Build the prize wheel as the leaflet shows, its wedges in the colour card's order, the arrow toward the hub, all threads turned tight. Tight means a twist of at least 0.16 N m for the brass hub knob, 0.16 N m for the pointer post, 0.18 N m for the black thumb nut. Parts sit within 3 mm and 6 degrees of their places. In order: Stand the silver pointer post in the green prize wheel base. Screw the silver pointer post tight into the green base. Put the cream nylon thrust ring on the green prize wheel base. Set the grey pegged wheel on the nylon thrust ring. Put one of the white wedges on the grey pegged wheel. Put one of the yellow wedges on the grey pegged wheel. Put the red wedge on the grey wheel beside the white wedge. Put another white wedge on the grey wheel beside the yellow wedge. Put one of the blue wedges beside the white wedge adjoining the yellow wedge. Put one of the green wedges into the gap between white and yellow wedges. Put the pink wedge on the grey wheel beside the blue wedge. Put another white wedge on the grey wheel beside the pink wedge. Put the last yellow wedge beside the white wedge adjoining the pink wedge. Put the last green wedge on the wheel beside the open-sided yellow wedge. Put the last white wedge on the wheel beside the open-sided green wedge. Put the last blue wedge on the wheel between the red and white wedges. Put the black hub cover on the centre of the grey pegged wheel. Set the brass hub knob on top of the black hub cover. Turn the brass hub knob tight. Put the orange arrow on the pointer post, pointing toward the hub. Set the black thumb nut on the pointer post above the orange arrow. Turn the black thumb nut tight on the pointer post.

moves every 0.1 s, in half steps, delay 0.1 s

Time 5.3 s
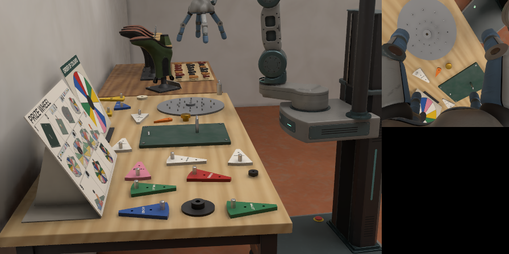C517 R509557742500600500514500401161t500407658i593500658m500593658r407500658e575517728

hold
R500494500
R500482500e500482500
R500466500e500464500
R500452500e500456500
R500448500e497458500
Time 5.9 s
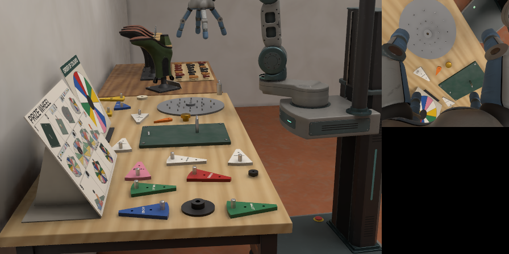C517 R509552742500600500514500401161t500407658i593500658m500593658r407500658e575513728

R500452500e497458500
R500458500e500458500
R500458500e500458500
R500460500e500458500
R500470500e506458500
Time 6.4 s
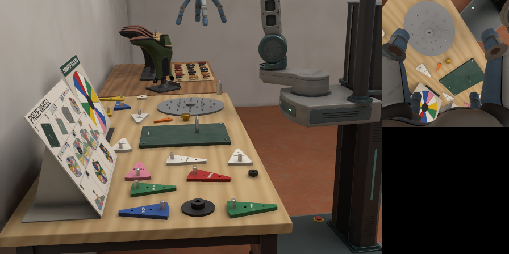C517 R509539742500600500514500401161t500407658i593500658m500593658r407500658e574502728

Re506472500
hold
hold
hold
hold
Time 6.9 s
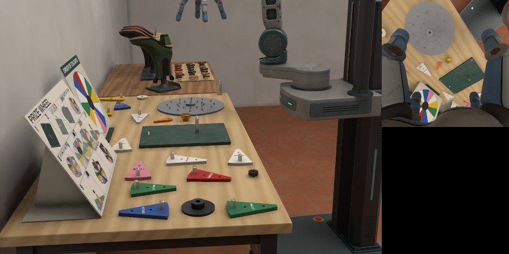C517 R509537742500600500514500401161t500407658i593500658m500593658r407500658e575496728

R504510513t500506500i494500500m500494500r506500500
R508524529t500512500i488500500m500488500r512500500
R514540547t500511500
R517552561t500511499i489500499m500489499r511500499
R520566574t500511500i489500500m500489500r511500500
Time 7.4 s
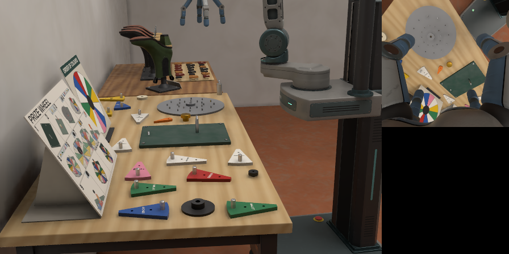C517 R511543749500600500514500401145t500418658i582500658m500582658r418500658e577496730

R524574584t500511500i489500500m500489500r511500500
R526576588t500512500i488500500m500488500r512500500
R526576591t500511500i489500500m500489500r511500500
R526578591t500511500i489500500m500489500r511500500
R526578591t500512500i489500500m500489500r511500500
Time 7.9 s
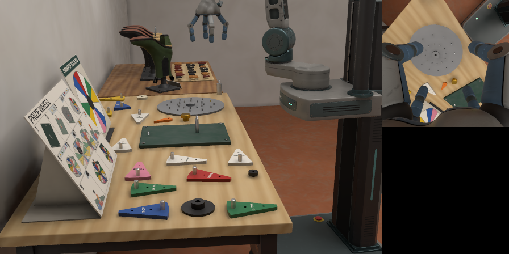C517 R517563772500600499515499401111t500436658i566500658m500566658r434500658e581496738

R524578590t500512500i489500500m500489500r511500500
R524578590t500512500i489500500m500489500r512500500
R526578588t500512500i488500500m500488500r512500500
R526580588t500512500i488500500m500488500r512500500
R524582587t500513500i487500500m500488500r512500500
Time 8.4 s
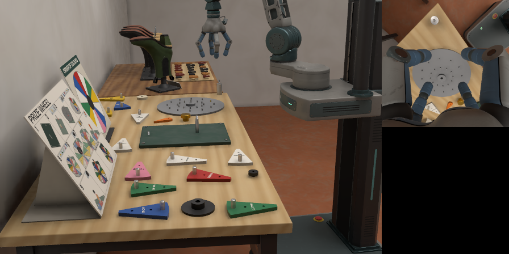C517 R524584796500600499515499401077t500454658i550500658m500550658r450500658e577499750

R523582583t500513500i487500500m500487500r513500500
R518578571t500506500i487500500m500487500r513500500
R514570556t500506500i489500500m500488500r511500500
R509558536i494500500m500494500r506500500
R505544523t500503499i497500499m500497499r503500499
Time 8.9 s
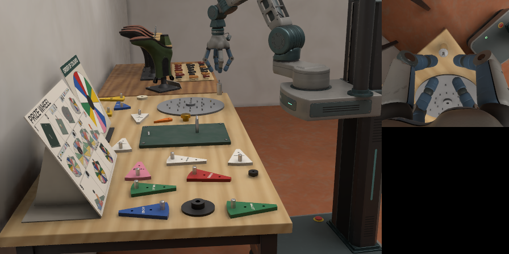C517 R529605814500600499515499401045t500468658i532500658m500532658r468500658e572506766

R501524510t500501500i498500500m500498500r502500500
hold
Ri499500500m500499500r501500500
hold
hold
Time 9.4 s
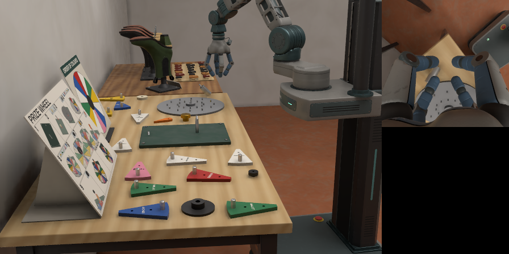C517 R530609816500600500514500401041t500470658i530500658m500530658r470500658e571508769

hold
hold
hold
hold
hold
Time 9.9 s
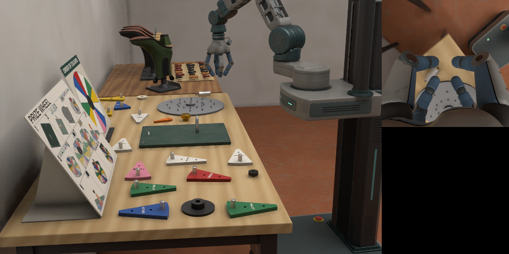C517 R530609816500600500514500401040t500470658i529500658m500529658r471500658e571508769

R498498480
R493498457
R489496430
R487496410
R483494392
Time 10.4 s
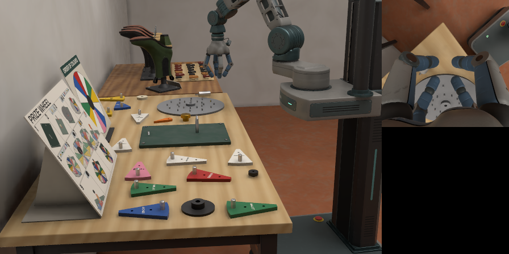C517 R528609806500600500514500401040t500470658i529500658m500529658r471500658e571505764

R480494379
R480494373
R480494373
R481494372
R480496371
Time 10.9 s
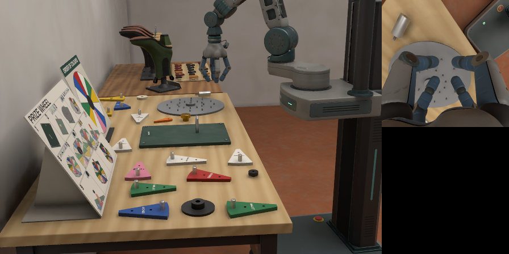C517 R523607773500600501514501401040t500470658i529500658m500529658r471500658e573499746

R478496372
R480494373
R480494373
R481494375
R484496386
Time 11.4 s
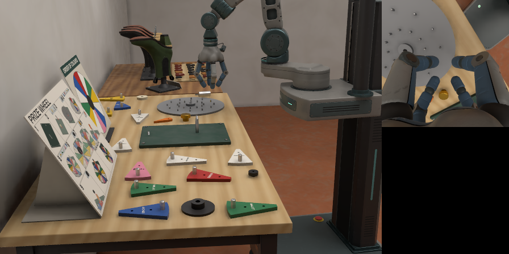C517 R517606739500600501514501401040t500470658i529500658m500529658r471500658e574497731

R485496402
R487496425
R490498446
R495498472
hold
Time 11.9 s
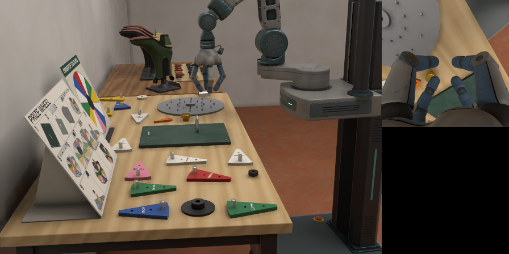C517 R514605718500600500514500401040t500470658i529500658m500529658r471500658e571496722

R500500500
hold
hold
B502500495
B504500486
B507500475
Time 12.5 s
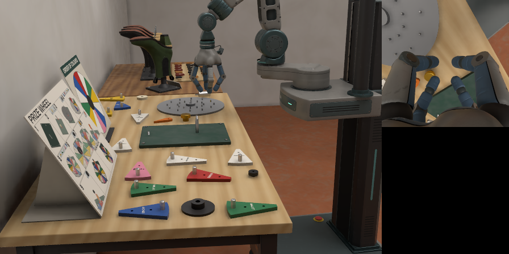C517 R513605718500600500514500401040t500470658i529500658m500529658r471500658e571496722

R500500503 B510500465
B513499456
B515499448
B517499442
R501500501 B519499436
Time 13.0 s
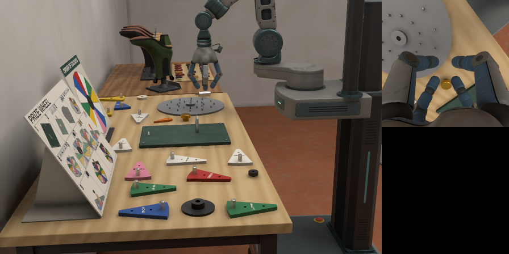C517 R511605734500600500500500400040t500470658i529500658m500529658r471500658e568496730

B520499430
B521498426
B522498424
B523498423
B523498423
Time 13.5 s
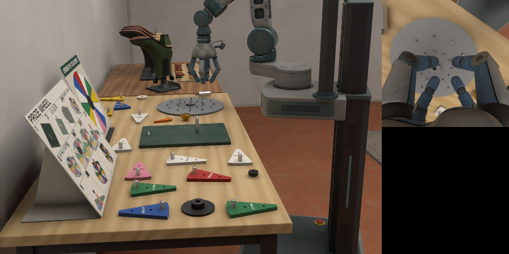C517 R512605765500600500473500404040t500470658i529500658m500529658r471500658e566496745

B523498423
B522498426
B521498430
B520498434
B518499440
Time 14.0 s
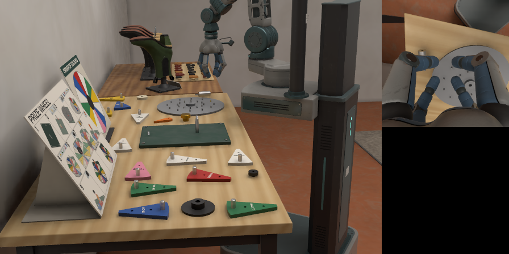C517 R522605796500600500446500416040t500470658i529500658m500529658r471500658e568496761

B516499447
B513499454
B511499462
B508499472
R499500499 B505499482
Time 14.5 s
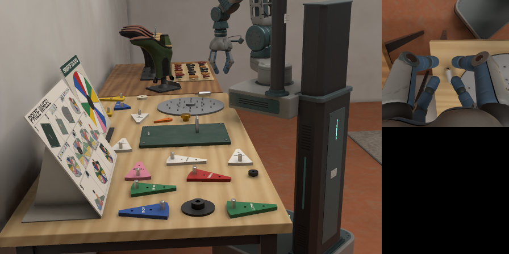C517 R533605815500600500430500428040t500470658i529500658m500529658r471500658e571496772

B502499491
R499500499
hold
hold
R485504495505518490500t500498500i502500500m500502500r498500500 B500500500
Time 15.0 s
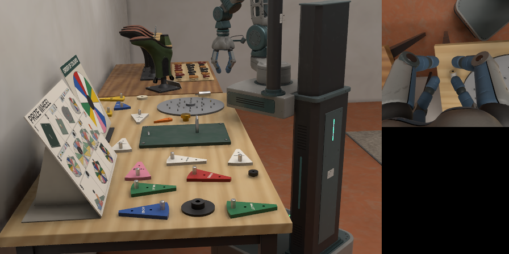C517 R535605817500600500428500431040t500470658i529500658m500529658r471500658e572496773

R468510489508538479500t500492500i508500500m500508500r492500500
R455514485512548475500
R455514485515550475500
R457514486518550475500
R457514486519550474500
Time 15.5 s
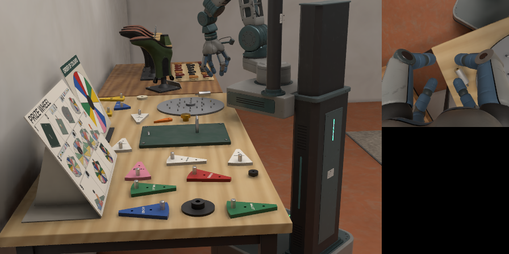C517 R527608815519598505410520462055t500463658i537500658m500537658r463500658e557497774

R457516486523548475500
R459518486525548477500
R459520486528546477500
R459524486529546478500
R462526486533544480500
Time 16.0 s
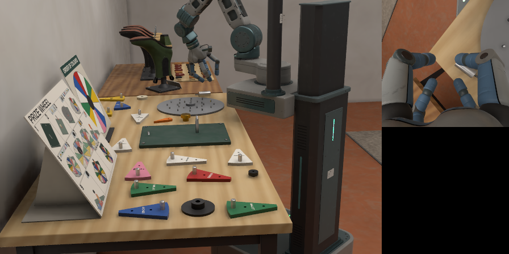C517 R516612811545589512411544510056t500462658i537500658m500537658r463500658e530503775

R465528489536542480500
R472532491535538481500
R480534494532534484500
R492522497522520491500
hold
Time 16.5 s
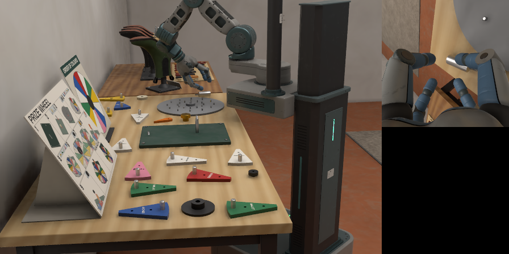C517 R510620809564575516430548553056t500462658i537500658m500537658r463500658e505518772

hold
hold
hold
R500512500
R501524501
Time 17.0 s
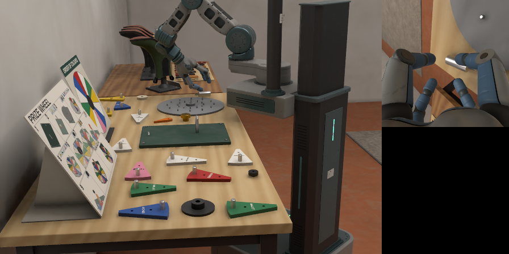C517 R510620809564575517431547555056t500462658i537500658m500537658r463500658e503519772

R501532501
R500530500500500500500
R500524500
R499514501
R500506500
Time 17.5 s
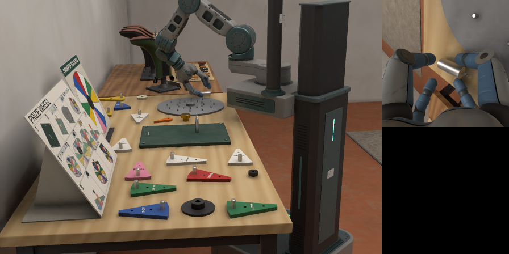C517 R510628809565574517431547555056t500462658i537500658m500537658r463500658e500523773

R500502500
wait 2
Rt500513500i488500500m500488500r512500500
hold
Rt500506500i495500500m500495500r506500500
Rt500503498i494500498m500494498r506500498
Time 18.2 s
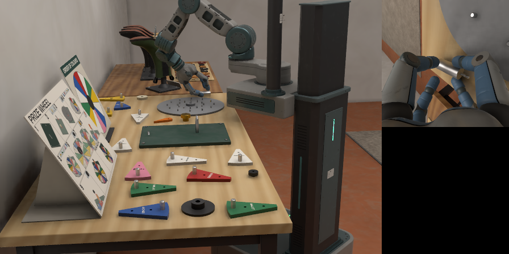C517 R510628809564574517431547555037t500473658i529500658m500529658r472500658e499524773

Rt500505497i489500495m500489495r510500496
Rt500510495i482500492m500482492r515500493
Rr513500493
Rr508500496
Rm500484493r503500499
